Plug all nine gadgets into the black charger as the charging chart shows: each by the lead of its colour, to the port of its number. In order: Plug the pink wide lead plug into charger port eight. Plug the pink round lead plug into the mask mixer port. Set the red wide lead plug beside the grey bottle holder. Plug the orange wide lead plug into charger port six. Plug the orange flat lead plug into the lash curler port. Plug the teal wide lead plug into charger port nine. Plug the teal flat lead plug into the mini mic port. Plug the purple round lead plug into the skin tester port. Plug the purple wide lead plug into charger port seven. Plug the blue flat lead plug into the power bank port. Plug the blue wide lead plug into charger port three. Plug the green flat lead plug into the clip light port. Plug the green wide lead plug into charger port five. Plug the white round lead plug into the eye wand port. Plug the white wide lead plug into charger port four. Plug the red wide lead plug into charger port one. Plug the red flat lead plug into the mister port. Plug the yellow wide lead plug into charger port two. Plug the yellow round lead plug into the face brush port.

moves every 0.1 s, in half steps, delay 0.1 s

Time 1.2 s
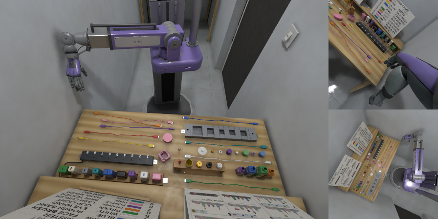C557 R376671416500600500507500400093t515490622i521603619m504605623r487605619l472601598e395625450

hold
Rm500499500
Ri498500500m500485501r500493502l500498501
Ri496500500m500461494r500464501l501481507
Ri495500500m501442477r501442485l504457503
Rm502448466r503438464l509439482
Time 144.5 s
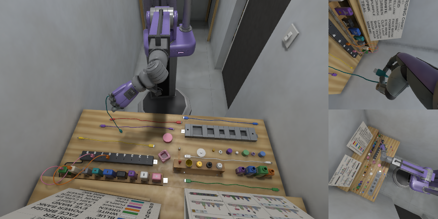C557 R441636352427558536456500410000t518534604i519561605m507533570r492529564l483531557e489607385

R439520507
R422528506
R408538503i501494497
R403546501t500505496i501493496
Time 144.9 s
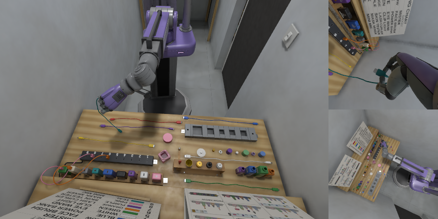C557 R427641353427558536456500410000t518534604i519561605m507533570r492529564l483531557e479611386

R407550501t500506496i502492495
R417550498t500507495i502491495
R430548494t500508495i502490495
R443548487497496501500t500509494i501489494
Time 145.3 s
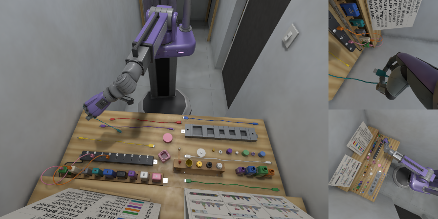C557 R407652352427558536456501410000t518534604i519561604m507533570r492529564l483531557e463619384

R450554473499490504500
R451562458501488504500
R453570444503484505500i502490495
R456578437502480507500
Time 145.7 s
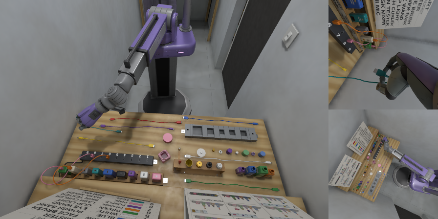C557 R396665345424556532462500408000t518534604i518561604m507533570r492529564l483531557e453630380

R459582434502478507500
R461582434502480507500
R465580440500482506500
R469576448500484506500
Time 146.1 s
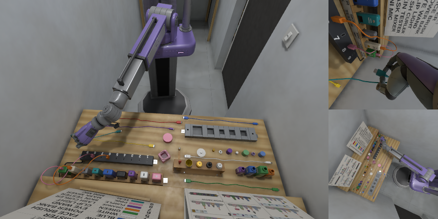C557 R388680332418552523473501404000t518534604i519561604m507533570r492529564l483531557e444647371

R473566460501488504500
R478556472499492502500
R487550483
R494544492
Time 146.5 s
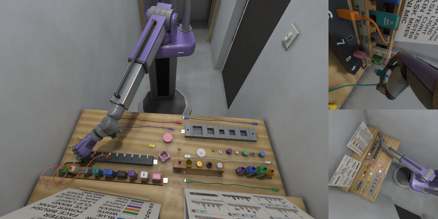C557 R382695322414549516481501402000t518534604i519561604m507533570r492529564l483531557e437661364

R498540499t500506496i501493497
R499536502t500503497i501495498
R502528501t500504498i501494497
R502518501
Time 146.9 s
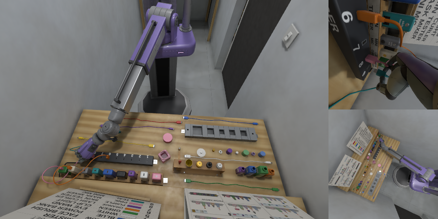C557 R381704321414549516482500402000t518534604i518561605m507533570r492529564l483531557e436669363

R500508500
R499502502
hold
hold
R502504501498498499500
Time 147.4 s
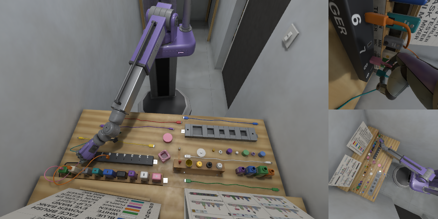C557 R381707321414549515482500402000t518534604i518561605m507533570r492529564l483531557e436672363

R503510499496496499500
R500510500
R499508502
R499506502
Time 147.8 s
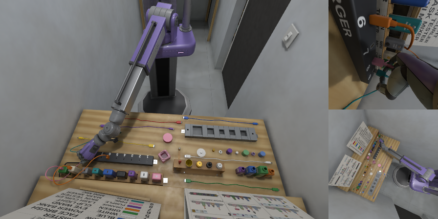C557 R381709321414550513484499401000t518534604i518561605m507533570r492529564l483531557e436673364

R499506502
Ri502493496
Rt501506497i502492496
Ri502491495
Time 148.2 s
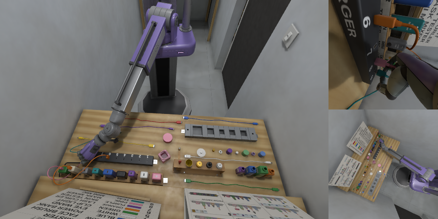C557 R381710321414550513484499401000t517534604i519561605m507533570r492529564l483531557e436674364

Rt501508496i501490495
R502502501t502511494i502487492m500500501
R504502501499502504500t503518489i504481487m500500502r500501499l500500502
R508500503497504508500t504522485i505478483m500500501
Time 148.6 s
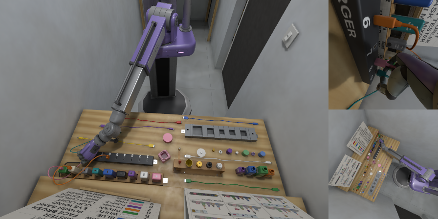C557 R381710321414550513484499401000t517534604i518561604m507533570r492529564l483531557e436674364

R510502501497504508500l501500501
R508502501498504506500t504523485m500500499r499500499l501500500
R506504502499504504500
R501508503
